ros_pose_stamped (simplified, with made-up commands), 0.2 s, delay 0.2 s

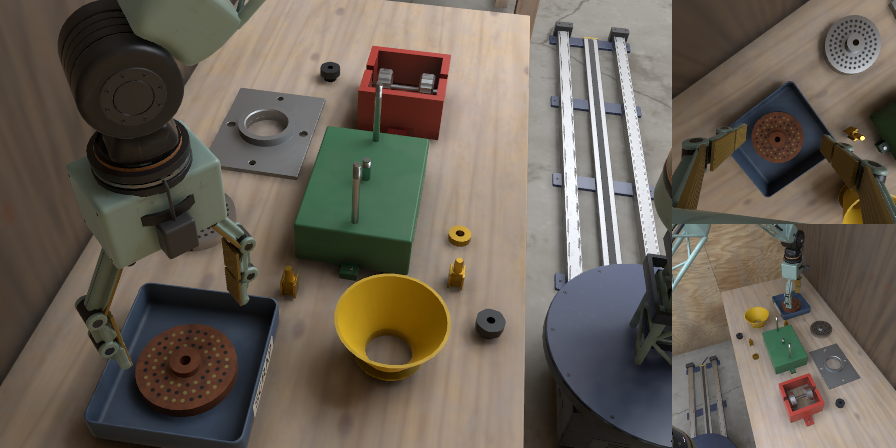R 808 570 901, 1 0 -100, -67 -74 -1, 139. Camera 543 1009 1555, 13 -69 -72, -98 -19 1
pose: {position: {x: 0.8077, y: 0.5703, z: 0.9007}, orientation: {x: -0.933, y: 0.359, z: -0.004, w: 0.002}}
gripper: {position: 0.1385}

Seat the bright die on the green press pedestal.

pose: {position: {x: 0.8399, y: 0.4689, z: 0.9104}, orientation: {x: -0.935, y: 0.355, z: 0.000, w: -0.001}}
gripper: {position: 0.1384}
